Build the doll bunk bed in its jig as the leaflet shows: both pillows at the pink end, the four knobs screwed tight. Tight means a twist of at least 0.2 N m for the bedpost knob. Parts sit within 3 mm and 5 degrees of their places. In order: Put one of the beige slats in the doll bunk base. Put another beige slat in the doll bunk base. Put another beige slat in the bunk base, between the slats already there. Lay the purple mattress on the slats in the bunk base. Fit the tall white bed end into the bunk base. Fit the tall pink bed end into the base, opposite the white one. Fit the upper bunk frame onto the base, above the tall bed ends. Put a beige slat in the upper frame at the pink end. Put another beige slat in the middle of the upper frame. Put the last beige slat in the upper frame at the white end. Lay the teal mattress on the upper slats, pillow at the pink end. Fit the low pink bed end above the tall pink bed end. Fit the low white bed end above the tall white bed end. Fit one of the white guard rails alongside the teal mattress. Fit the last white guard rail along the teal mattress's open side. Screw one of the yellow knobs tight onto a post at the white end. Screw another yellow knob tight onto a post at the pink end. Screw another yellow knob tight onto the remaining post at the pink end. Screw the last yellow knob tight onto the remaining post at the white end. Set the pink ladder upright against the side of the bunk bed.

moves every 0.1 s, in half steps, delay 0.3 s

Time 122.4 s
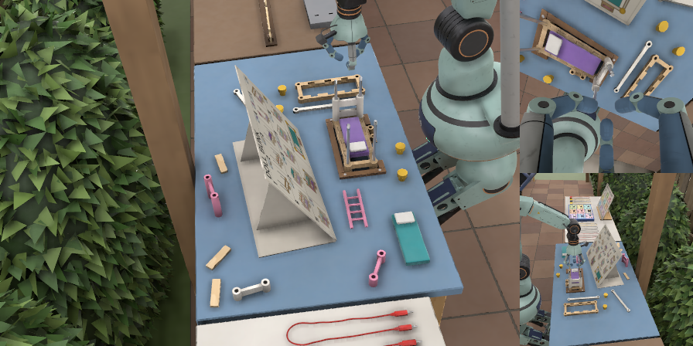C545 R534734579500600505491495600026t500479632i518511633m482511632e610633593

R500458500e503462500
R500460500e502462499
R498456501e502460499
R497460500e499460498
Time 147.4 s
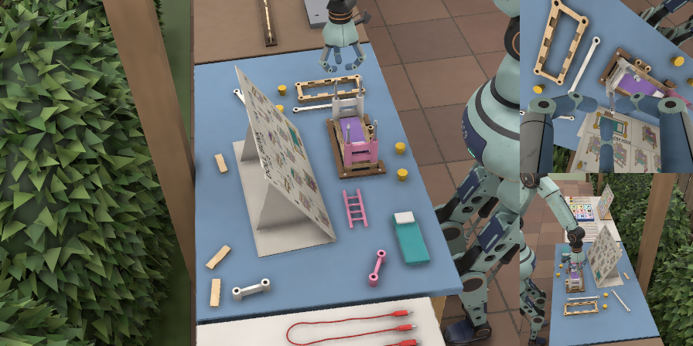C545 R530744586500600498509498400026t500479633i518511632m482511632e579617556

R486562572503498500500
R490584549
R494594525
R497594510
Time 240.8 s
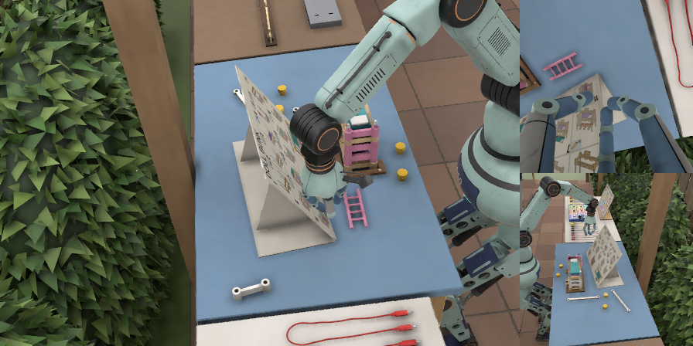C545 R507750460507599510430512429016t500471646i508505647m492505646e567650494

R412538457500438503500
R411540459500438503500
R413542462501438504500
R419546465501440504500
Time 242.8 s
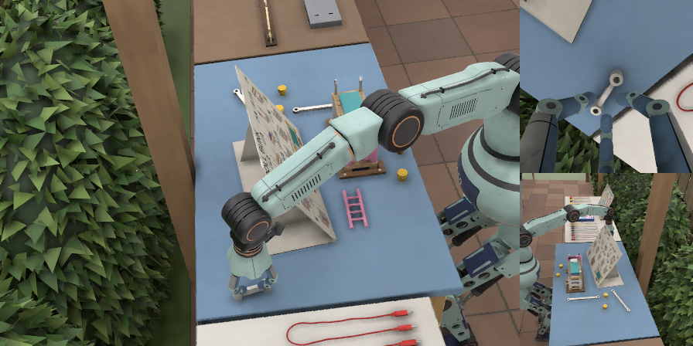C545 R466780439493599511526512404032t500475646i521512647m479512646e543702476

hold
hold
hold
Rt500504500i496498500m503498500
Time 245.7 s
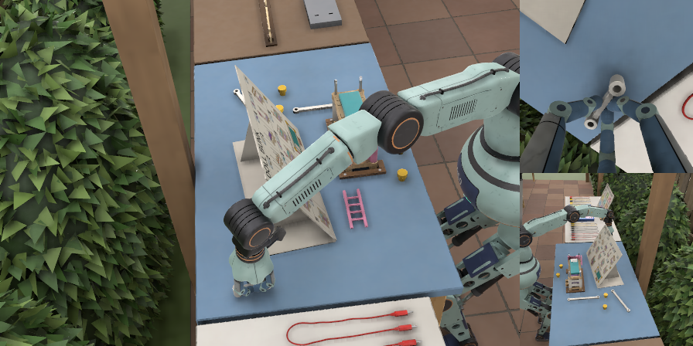C545 R467781440493599511526512404003t500486646i507505645m495504646e544699476

R602464519
R606468523500504497500
R605468532
R596466546502504499500
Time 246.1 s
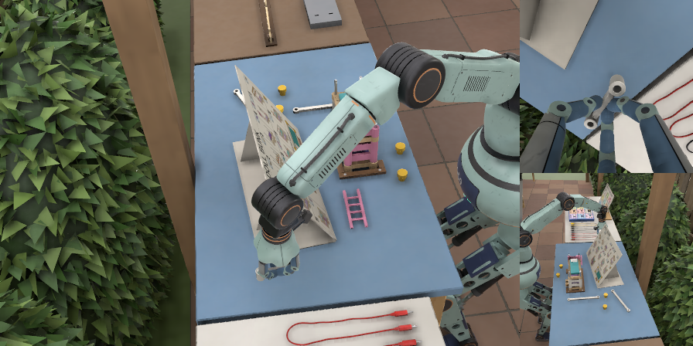C545 R486770443492599510524512404003t500486646i507505645m495504646e557667482

R585466562502504499500
R571466576500504497500
R558464589502504496500m512488491
R543466596502504496500
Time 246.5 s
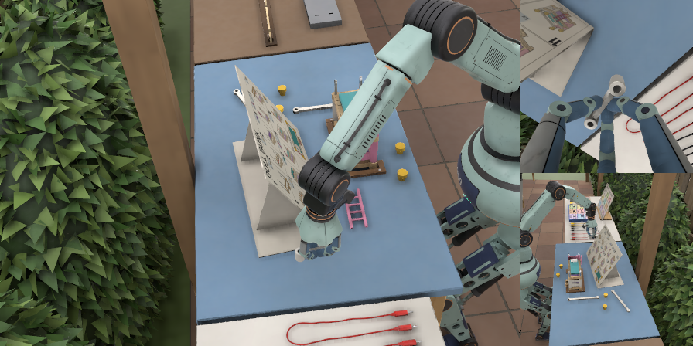C545 R507763451492599511521512403003t500486646i507505645m495504646e570649491

R533466602502504499500
R519468605502504499500
R515468608502504499500
R508470609502504499500
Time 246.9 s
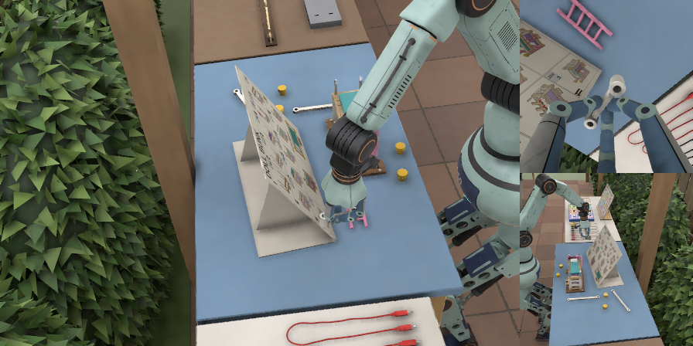C545 R519755470493599511519512403003t500486646i507505645m495504646e582638504

R505472609
R503472610503504498500
R503470610
R503470610503504500500m511488491
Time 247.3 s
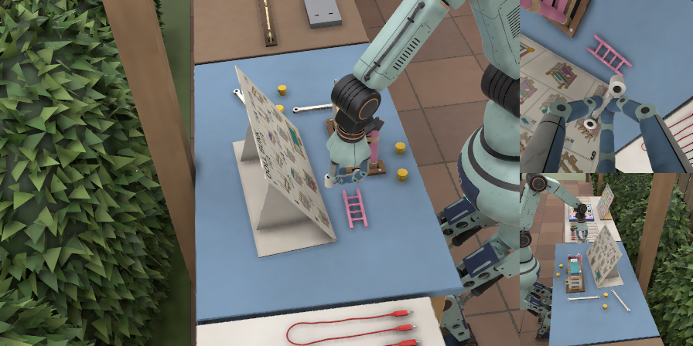C545 R523748493493599511516511402003t500486646i507505645m495504646e592632514

R505470609503504500500
R505470609502504499500
R503468613502504499500
R502470611
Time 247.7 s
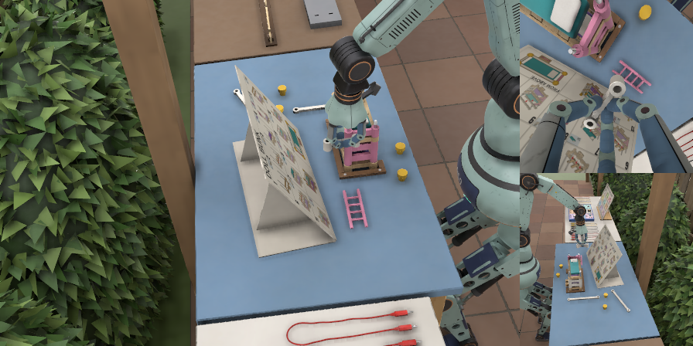C545 R524742516494599511514512402003t500486646i506505645m495504646e600629519

R503470610503504500500
R505470609
R504470612504504499500
R504478614
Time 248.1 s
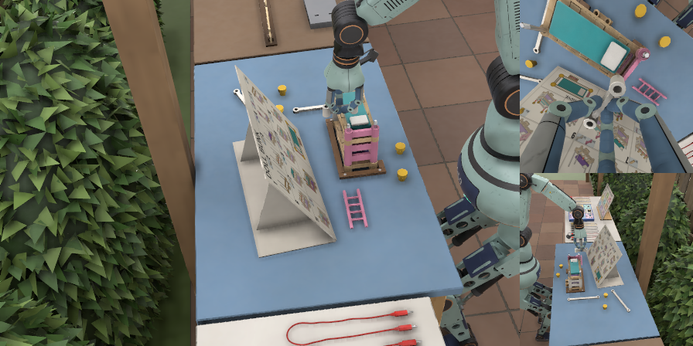C545 R526736540494599510511511401003t500485646i506505645m495504646e603629520

R503492610502504499500
R502522593m510487491
R502546573
R498550542503502500500
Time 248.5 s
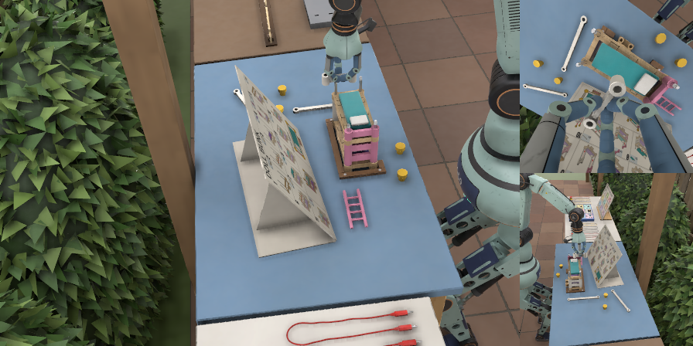C545 R528731563495599511509512401003t500485646i506505645m495504646e600629523

R497540515
R500522503
hold
hold
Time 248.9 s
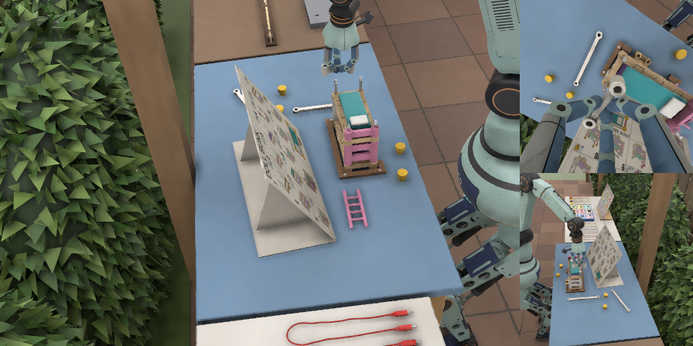C545 R528739576495599511507512401003t500485646i506505644m495504646e593632528

hold
R514502502497496500500
R529502505497492500500
R533502507497490500500
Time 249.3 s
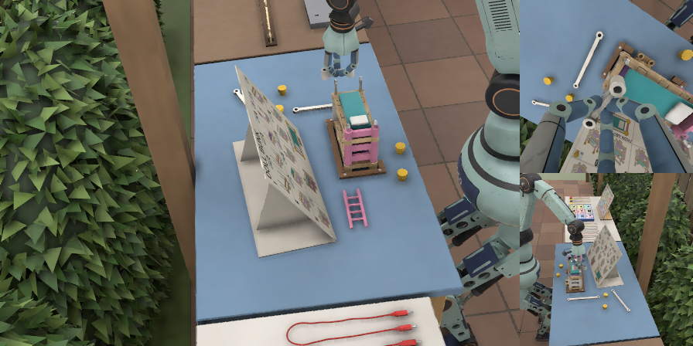C545 R528741576495599512507512401003t500485646i506505644m495504646e593632528

R532504505496490498500
R518506503
R506508501
R500510500
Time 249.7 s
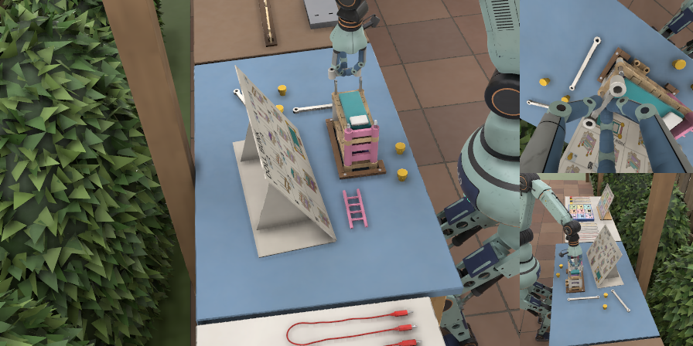C545 R535742577495599509514510401003t500485646i506505644m495504646e596631527

R500512500
R500514500
R500518500
R500516500
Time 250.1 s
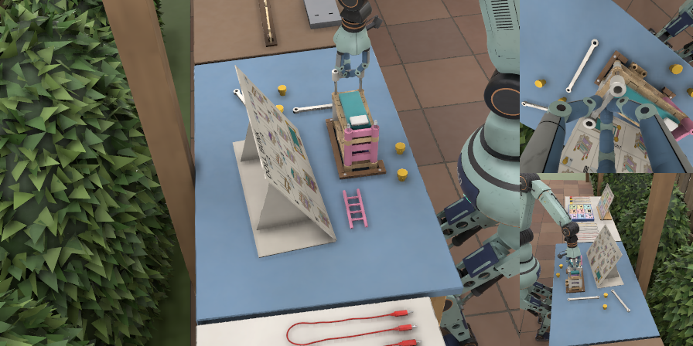C545 R535743577495600509514509401003t500485646i506505644m495504646e595631528

R500512500498500501500
Rt501514493m509487491
hold
hold
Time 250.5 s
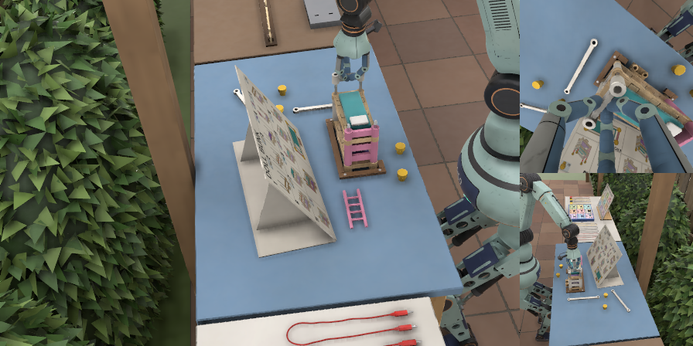C545 R535746577495600508514509401003t500485646i506505644m495504646e594631528

R500502500t501514493m515491490
R500496500t501514493
R500496500502500499500t501514493
R500498500503500500500t501514493
